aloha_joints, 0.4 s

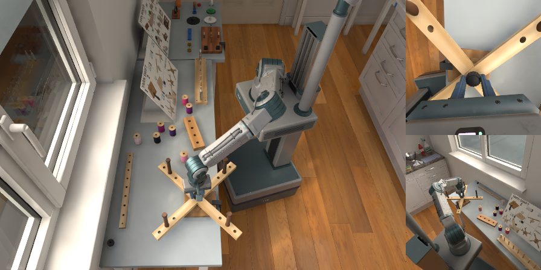R joints -66 66 -50 73 52 63 106, 545 408 858, 1 0 -100, 100 -9 1, 33. Torso joints 538. Base. Camera 701 989 2065, -18 -58 -79, -96 29 0
[-1.153, 1.156, -0.866, 1.280, 0.902, 1.093, 1.852, 0.30, 0.538, 0.000, 0.000, 0.000]

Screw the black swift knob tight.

[-1.206, 1.223, -1.000, 1.279, 1.033, 1.166, 2.656, 0.21, 0.539, 0.000, 0.000, 0.000]
